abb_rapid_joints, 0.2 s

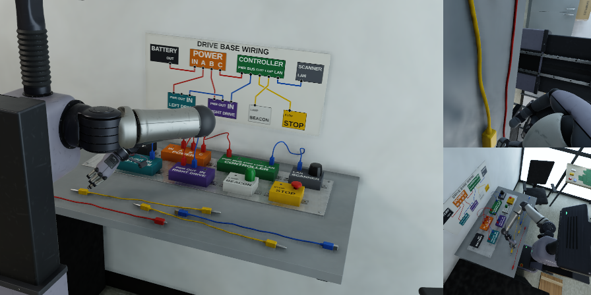R joints 87 40 66 112 137 63 20, 285 21 40, -11 69 -71, -98 -19 -3, 8, tips 13 25 104, 13 55 104, 5 37 62, -8 34 55. Torso joints 772. Base. Camera -854 -758 735, 88 28 -38, 33 -94 5
MoveAbsJ [86.8,40.4,65.6,111.6,137.2,63.0,19.7], vmax, fine, tool0;
g_MoveTo 8.0;
Set_thumb [13.2,25.1,103.5];
Set_index [13.1,54.8,104.3];
Set_middle [5.1,36.5,61.9];
Set_ring [-8.2,34.1,55.4];
Set_torso [771.7];
Set_base [0.0,0.0,0.0];

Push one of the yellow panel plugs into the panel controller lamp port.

MoveAbsJ [84.7,36.3,64.8,109.6,135.3,59.5,20.4], vmax, fine, tool0;
g_MoveTo 12.0;
Set_thumb [12.1,21.9,104.2];
Set_index [12.9,55.8,104.2];
Set_middle [5.5,36.6,62.8];
Set_ring [-8.2,34.1,56.0];
Set_base [0.0,-0.2,0.0];
